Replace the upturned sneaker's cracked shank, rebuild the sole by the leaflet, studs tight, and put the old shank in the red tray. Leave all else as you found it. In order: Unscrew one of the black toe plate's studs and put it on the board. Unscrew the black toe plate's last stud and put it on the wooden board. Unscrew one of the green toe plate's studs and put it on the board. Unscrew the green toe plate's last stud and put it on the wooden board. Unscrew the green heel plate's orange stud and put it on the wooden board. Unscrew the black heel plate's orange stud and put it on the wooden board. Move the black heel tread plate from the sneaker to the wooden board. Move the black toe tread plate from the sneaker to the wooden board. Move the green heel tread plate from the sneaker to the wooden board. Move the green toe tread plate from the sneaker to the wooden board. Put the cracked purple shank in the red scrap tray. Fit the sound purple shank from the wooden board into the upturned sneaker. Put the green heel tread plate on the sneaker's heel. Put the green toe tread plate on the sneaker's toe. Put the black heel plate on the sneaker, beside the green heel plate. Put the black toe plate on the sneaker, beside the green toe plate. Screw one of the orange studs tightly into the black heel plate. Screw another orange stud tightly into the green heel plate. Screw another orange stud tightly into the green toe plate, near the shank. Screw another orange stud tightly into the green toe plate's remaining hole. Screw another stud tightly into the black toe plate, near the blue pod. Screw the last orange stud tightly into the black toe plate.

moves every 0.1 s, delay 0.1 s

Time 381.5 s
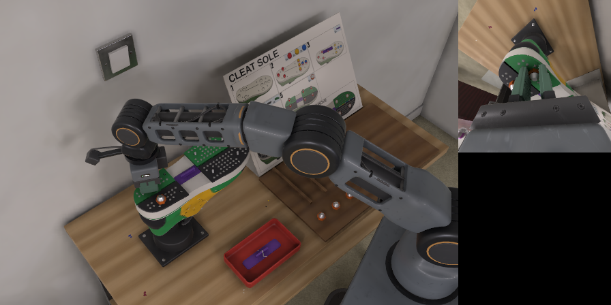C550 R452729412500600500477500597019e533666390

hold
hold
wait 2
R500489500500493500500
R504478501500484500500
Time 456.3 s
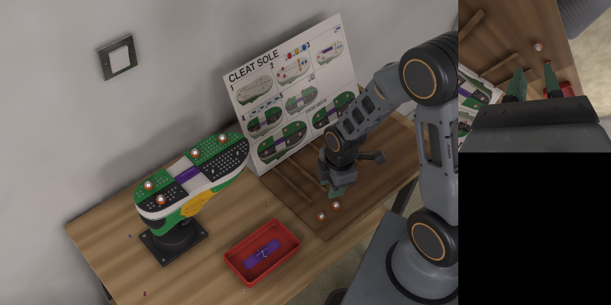C550 R561764432500600500540500408033e580636402

R507512499501485499500
hold
hold
R500499500500500500500
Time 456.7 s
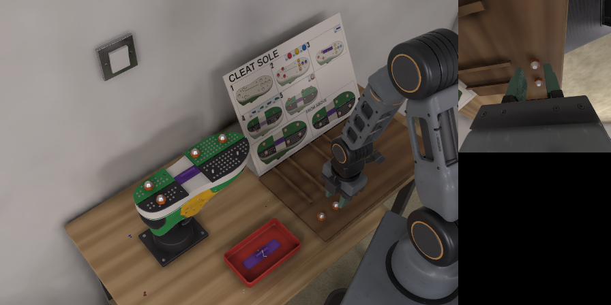C550 R565770432500600500563500422033e578639408

hold
hold
R500511500
R500521500
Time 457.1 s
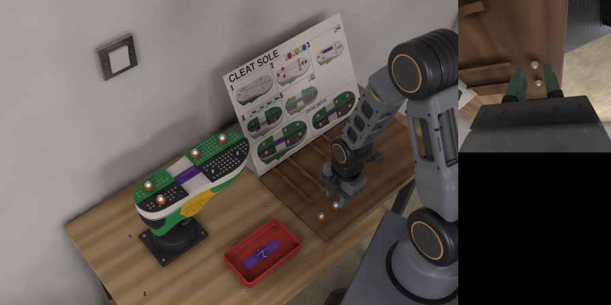C550 R565770432500600500563500423033e578639408

R500521500
R500515500
R500508500
R500502500
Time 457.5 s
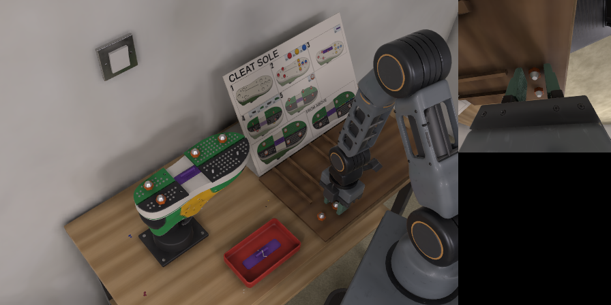C550 R565778431500600500563500422033e574645415

hold
R500500500500500500467
R500500500
hold
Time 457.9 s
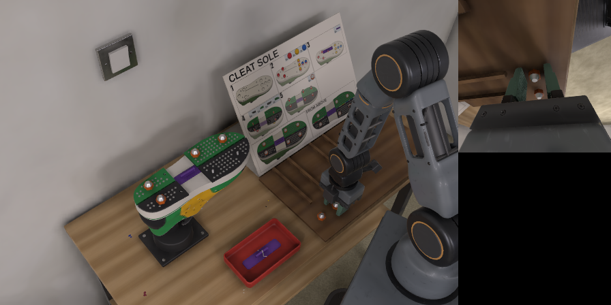C550 R565779431500600500563500422033e574646416

hold
hold
hold
hold
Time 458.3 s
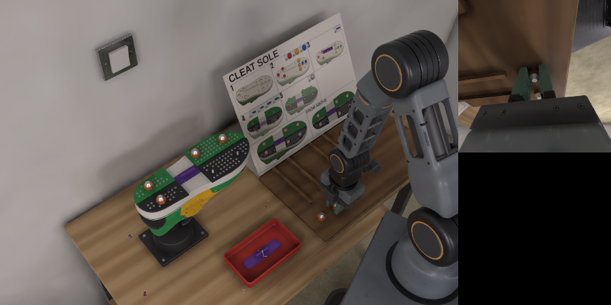C550 R565779431500600500563500422018e574645415

hold
R500489500500495500500
R498477500500489500500
R491467500500484500500
R482461501500479500500
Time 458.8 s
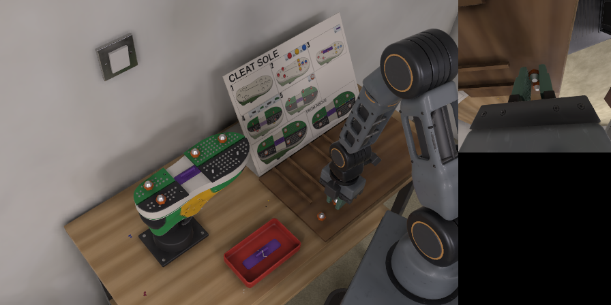C550 R564772431500600500571500430018e576642411

R473456501499475500500
R467453501499473500500
R463452501500472500500
R463452501500473500500
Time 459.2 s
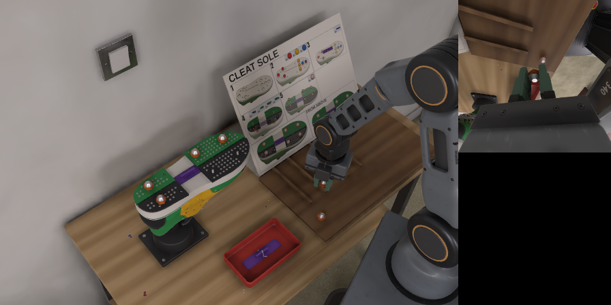C550 R552752432500600500593500462018e581633395

R462453502499475500500
R461454502499476500500
R458457502499475501500
R454461502500472501500
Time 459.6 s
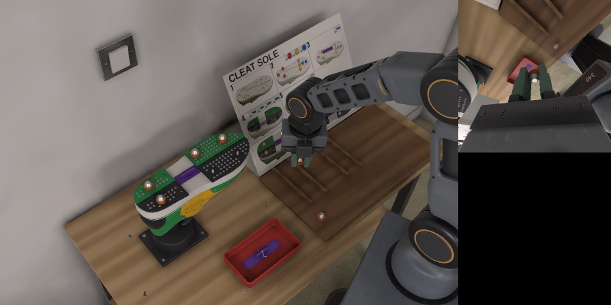C550 R535731433500600500600500500018e584630386

R449469502500467500500
R446479502500464500500
R446493503500466500500
R451505503500472500500
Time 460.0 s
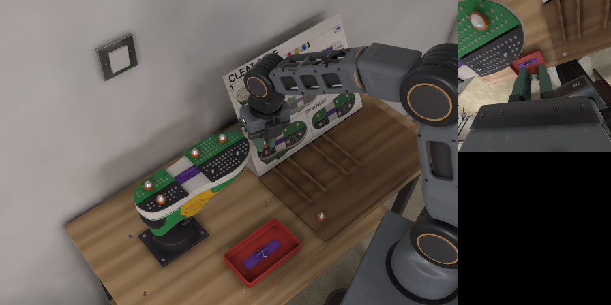C550 R513719434500600500587499549018e576632388

R468515502500479501500
R487519501500486501500
R497512500500493501500
hold
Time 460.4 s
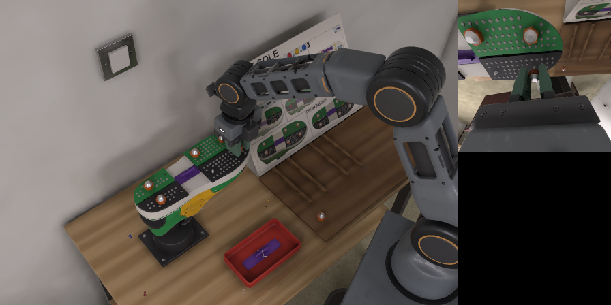C550 R501725435500600500570500571018e565638393

R500501500500499500500
hold
hold
R500502500
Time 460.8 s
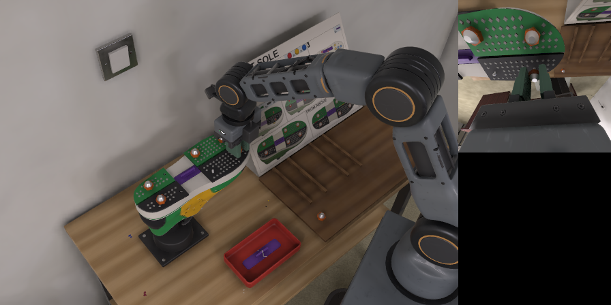C550 R501726435500600500569500572018e565638393

R500504500
R500506500
R500506500
R500504500
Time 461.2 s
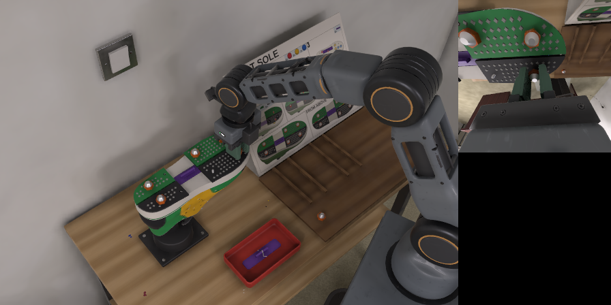C550 R501728435500600500569500572018e565638393

hold
hold
R500501500500524500500
R500501500500547500500
R500501500499554500500
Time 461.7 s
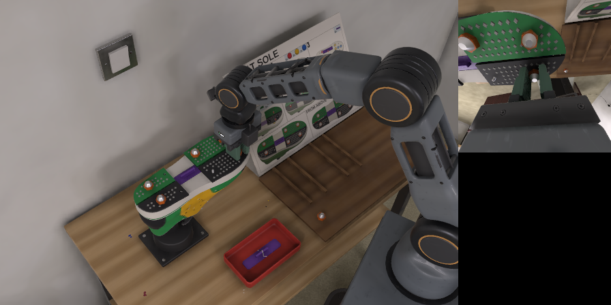C550 R501728435500600500579500561018e564638394

R500501500499556500500
R500501500500556500500
R500501500500555500500
R500501500500555500500
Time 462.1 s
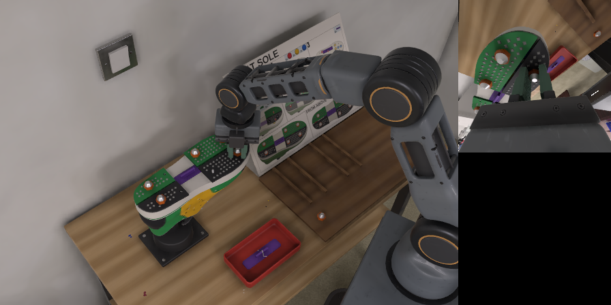C550 R501728435500600500598500482018e564638394

R500501500500555500500
R500501500500555500500
R500501500500556501500
R499501500500556501500
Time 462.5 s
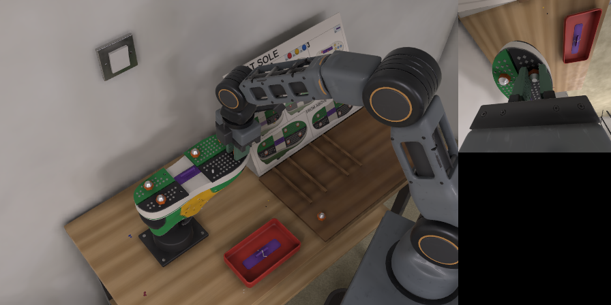C550 R501728435500600500552500415018e564638394

R499501500499555500500
R499501500499555501500
R499501500500555501500
R499501500500555500500
